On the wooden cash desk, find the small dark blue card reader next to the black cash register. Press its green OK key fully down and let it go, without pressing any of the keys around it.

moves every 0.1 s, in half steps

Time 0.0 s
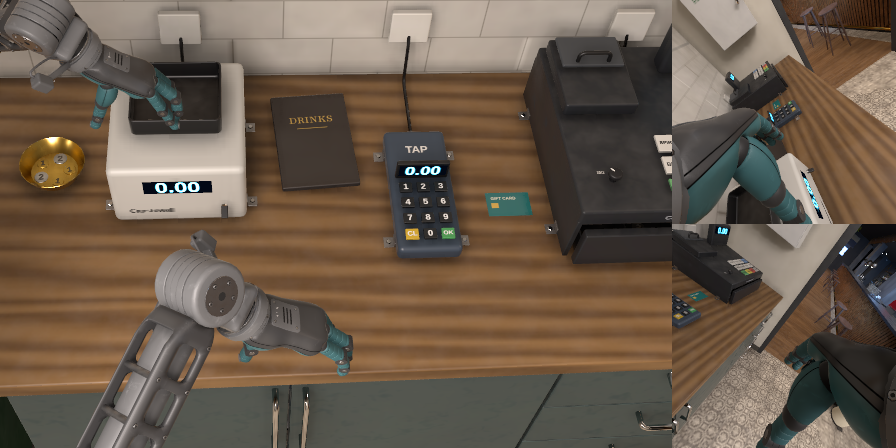C556 R504766382500600500599500511096t515488623i521606624m504606625r487607622e438751304 L440777481501600500400501490096t515512623i521394624m504394625r488393622e356783520

hold
B504500500
B514500500
B529500500
B543499500
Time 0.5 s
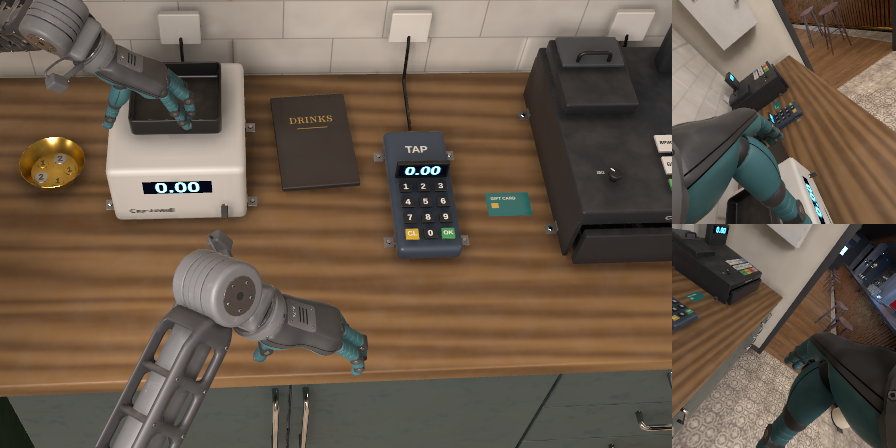C556 R511766383500600500599500511096t515488623i521606624m504606625r487607622e443751305 L447777482501600500400501490096t515512623i521394624m504394625r488393622e361783521

B554499500
B562499500
B565499500
B564499500
B559499499
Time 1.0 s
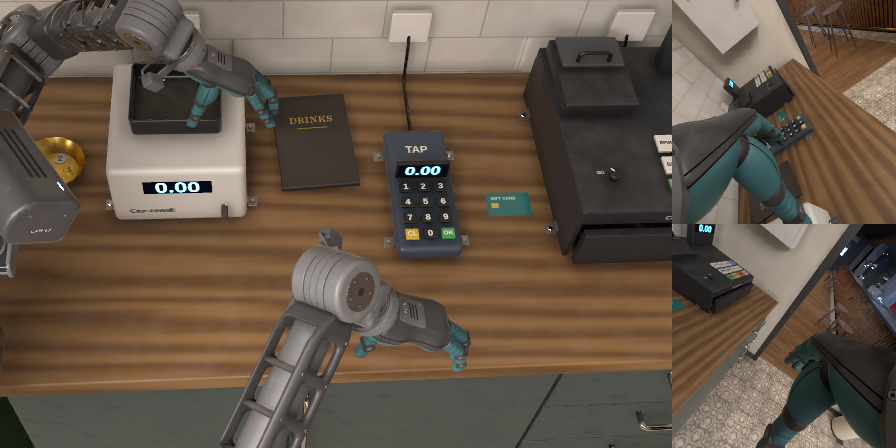C556 R543766386501600500599500511096t515488623i521606624m504606625r487607622e473751308 L480777485501600500400501490096t515512623i521394624m504394625r488393622e392783524

B551499499
B539500500
B525500500
B511500500
hold
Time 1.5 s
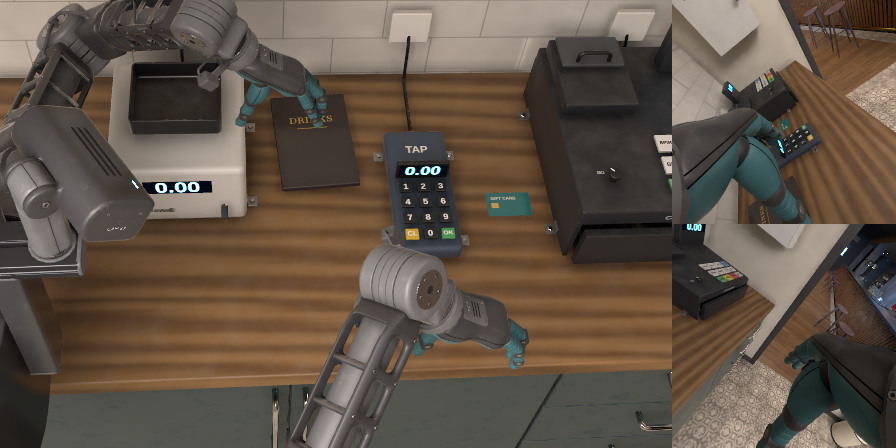C556 R558766387500600500599500511096t515488623i521606624m504606625r487607622e491751309 L495777486501600500400501490096t515512623i521394624m504394625r488393622e410783525

hold
hold
hold
hold
hold
hold
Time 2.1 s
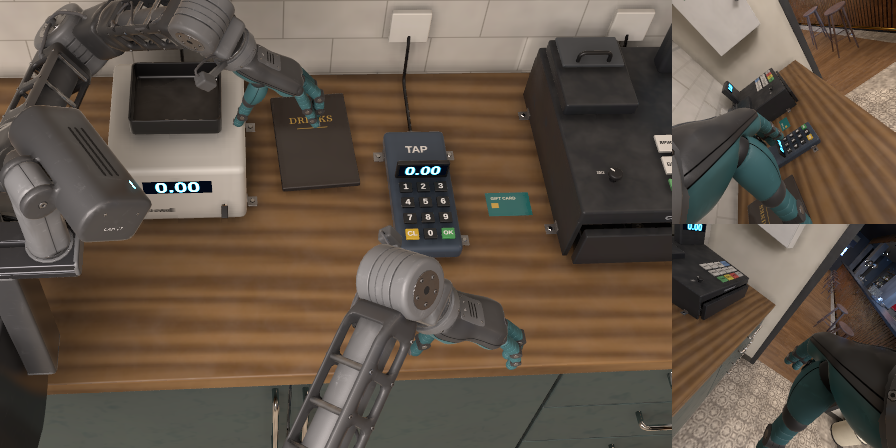C556 R557766387500600500599500511096t515488623i521606624m504606625r487607622e491751309 L494777486501600500400501490096t515512623i521394624m504394625r488393622e410783525

Lt517491502i501493497m500497500
Lt548461497i502480490m500484497r499493498
Lt559431479i504471482m500471491r498479491
Lt537412459i505469476m500463482r496474486
Lt499421455m500471481r496473481
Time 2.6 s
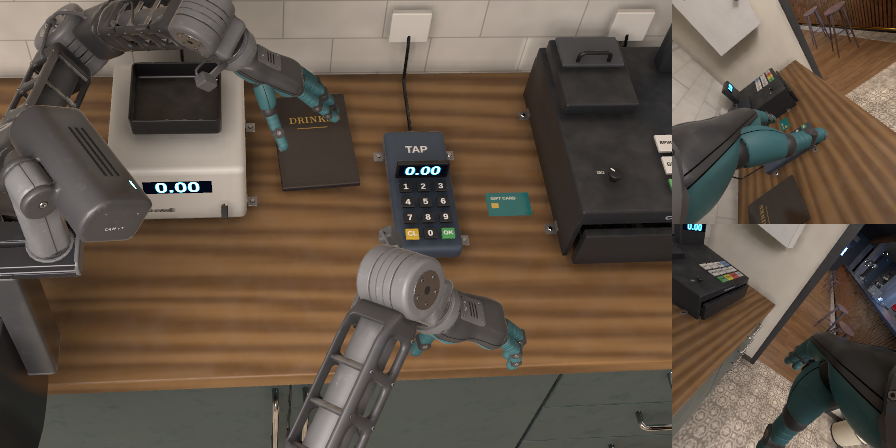C556 R557766387500600500599500511096t515488623i521606624m504606625r487607622e491751309 L494777486501600500400501490057t579433596i526363604m504358613r485370611e410783525

Lt482451470i502491490m500485488
Lt484478486i500497497m500494494r499494495
Lt491496499i497509509m500506505r500502502
Lt495511508i491539525m500541521r501522514
Lt488527513i491572527m500589507r504572513
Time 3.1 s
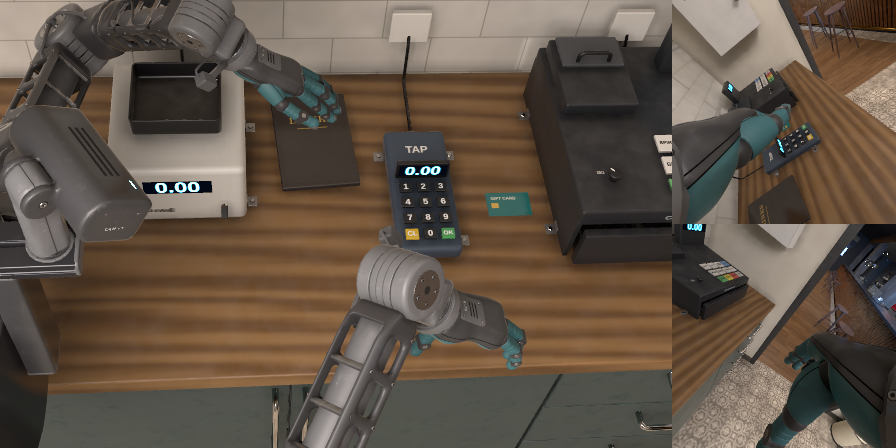C556 R557766387500600500599500511096t515488623i521606624m504606625r487607622e491751309 L494777486501600500400501490011t557405582i520382619m504375621r484373612e410783525

Lt478540509i495579514m502594469r506594478
Lt468545498i499551501m503561450r506571451
Lt476529493i500522497r503529456
Lt486515494
Lt495504497i500504499m500501496r500501493
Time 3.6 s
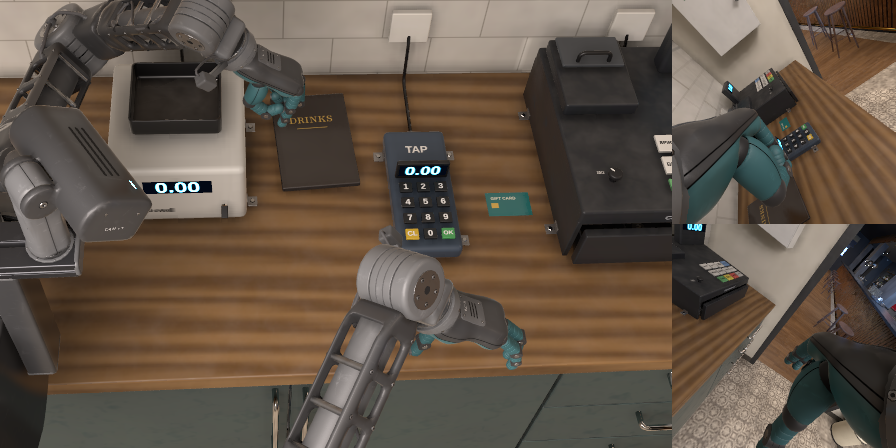C556 R557766387500600500599500511096t515488623i521606624m504606625r487607622e491751309 L494777486501600500400501490000t524452582i516447626m506456575r490460570e410783525

L503500500i500502499
L520500501t498502499i500503499r500500497
L542500502499500502500t498503499
L567500502500500503500i501504499
L586502501500500503500i500502499
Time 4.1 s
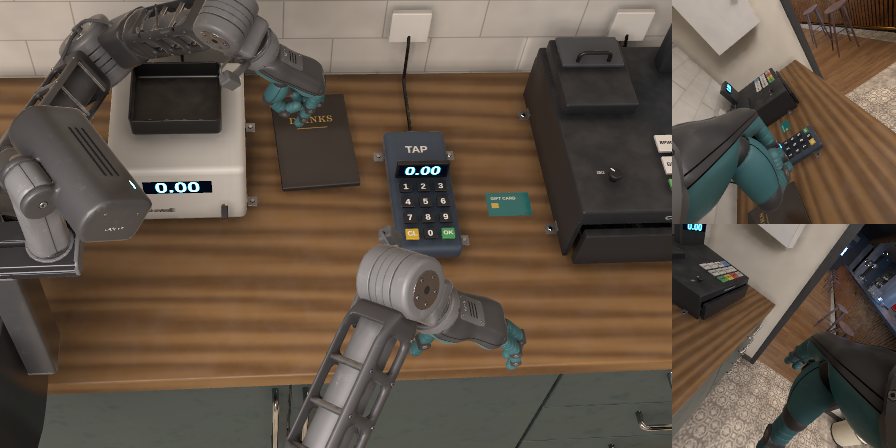C556 R557766387500600500599500511096t515488623i521606624m504606625r487607622e491751309 L504777487499600500400499490000t521456580i517451625m506457574r490460566e420787523

L600506500502500504500
L606510502501500506500
L610516503i500502500
L609522505500500503500
L606530505500500503500
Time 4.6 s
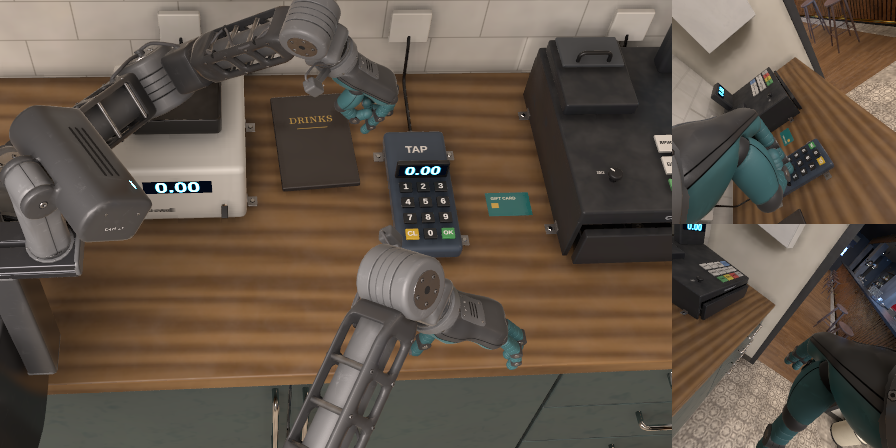C556 R557766387500600500599500511096t515488623i521606624m504606625r487607622e491751309 L531781487494600499401494491000t521456580i517454624m506457574r490460566e444790513

L603536505502500504500i500499500
L600546505500498503500
L596554505500498503500
L590564505500500503500i500501500
L583574505500500503500
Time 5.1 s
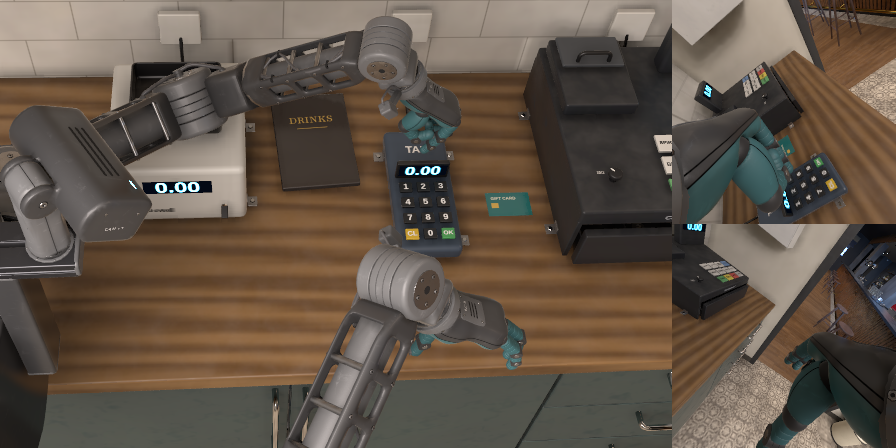C556 R557766387500600500599500511096t515488623i521606624m504606625r487607622e491751309 L555793489490599499401490491000t521456580i517453624m506457574r490460566e459789501

L573584504500500503500i500501500
L563592504500498503500i500499500
L553598504500500503500
L542604505500500503500e513518477
L532608505499500504500i500498501
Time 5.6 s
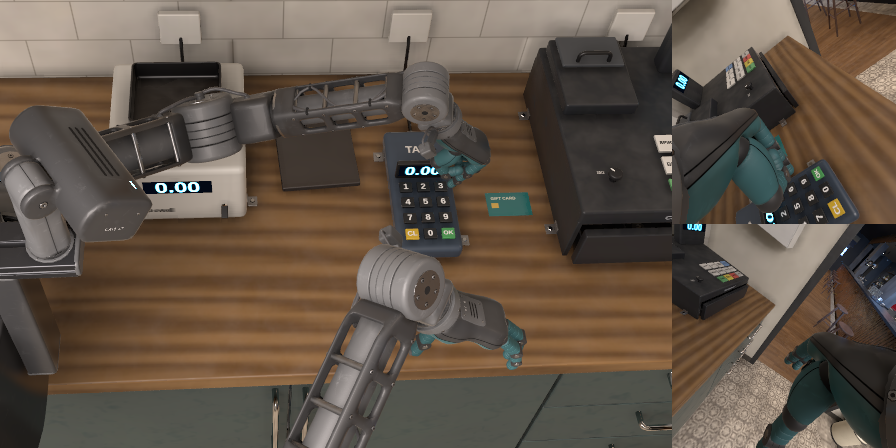C556 R557766387500600500599500511096t515488623i521606624m504606625r487607622e491751309 L569817489485599499402485491000t521456580i518455624m506457574r490460566e466792492

L522608505i500498501
L514596501499498502500
L507580501499498502500
L504556501
L502540501502500501500
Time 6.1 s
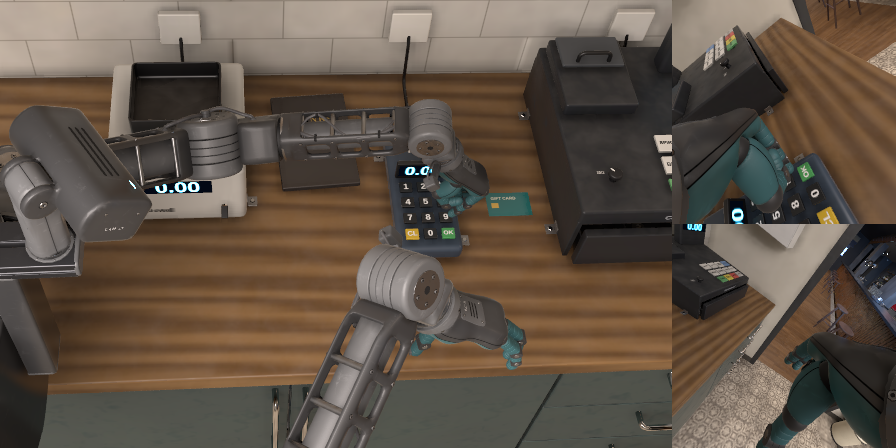C556 R557766387500600500599500511096t515488623i521606624m504606625r487607622e491751309 L572837489483599498402483490000t521456580i518453624m506457574r490460566e467798487

L500520503
L500508500500500500500
hold
L500500500
hold
L501504498
L501508496
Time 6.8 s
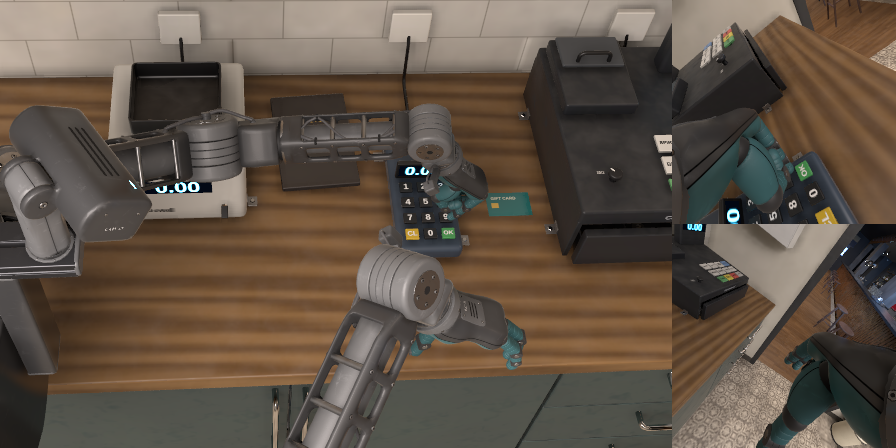C556 R557766387500600500599500511096t515488623i521606624m504606625r487607622e491751309 L572839489483599498402483490000t521456580i518453624m506457574r490460566e467799487

L499510494
L499510494
L501510496
L501512496
L501512496
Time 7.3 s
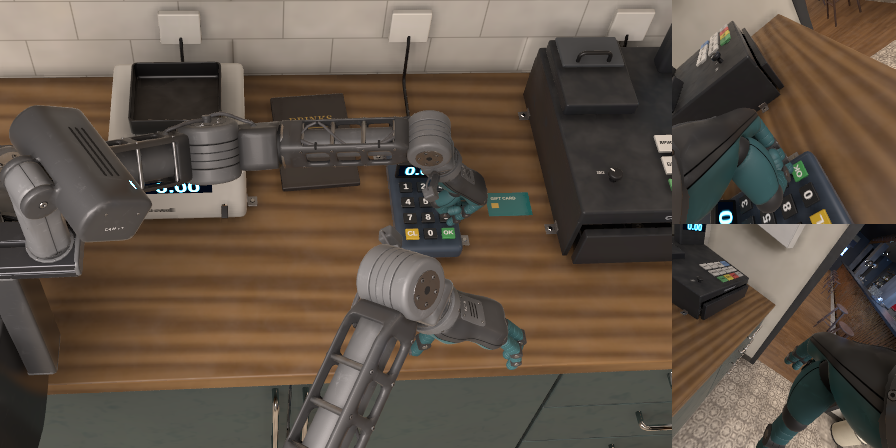C556 R557766387500600500599500511096t515488623i521606624m504606625r487607622e491751309 L572842488483599498402483490000t521456580i518453624m506457574r490460566e467801486

L500512497
L500512497
L500512497
L501510498
L500510500
